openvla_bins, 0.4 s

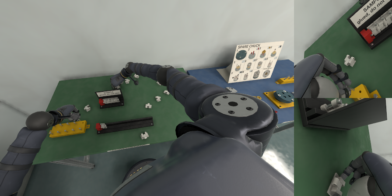R -241 -92 854, -33 21 92, -75 53 -39, 18, tips 15 23 124, 15 67 125, 6 43 74, -10 40 66, -22 39 60. L -398 113 612, -5 59 81, 17 80 -57, 0, tips 15 -38 124, 24 -54 126, 6 -52 126, -10 -41 60, -22 -40 55. Base. Head -39 54. Camera 651, 0 -59 -81

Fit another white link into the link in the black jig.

128 125 124 128 128 128 3 129 135 126 129 123 127 128 128 124 128 128 125 129 128 124 128 128 128 128 128 128 2 128 128 128 128 128 128 128 128 128 128 128 128 128 128 128 128 128 128 128 128
